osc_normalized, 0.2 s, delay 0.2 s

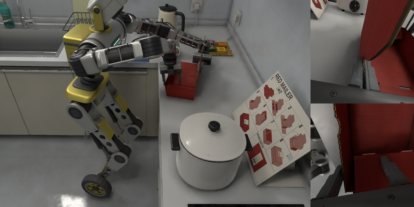R 376 97 66, 14 1 -99, 96 23 14, 70. L 501 280 54, -1 -96 -27, -100 0 0, 2. Base. Camera 573 -1060 896, -18 74 -64, 97 26 2

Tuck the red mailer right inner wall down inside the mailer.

[-0.074, -0.002, 0.014, 0.000, 0.000, 0.000, -0.27, 0.000, 0.000, 0.000, 0.000, 0.000, 0.000, 1.00, 0.000, 0.000, 0.000]
